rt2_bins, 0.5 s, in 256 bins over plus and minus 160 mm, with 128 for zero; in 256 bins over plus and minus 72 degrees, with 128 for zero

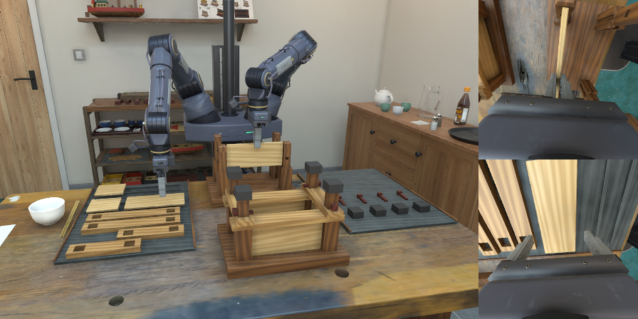R 554 -324 75, 0 0 -100, -100 0 0, 103. L 557 7 213, 0 -1 -100, -100 0 0, 7. Base. Camera 1673 -254 562, -93 17 -34, 18 98 0

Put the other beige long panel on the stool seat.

0 128 128 105 128 128 128 16 128 128 117 128 128 128 255 128 128 128
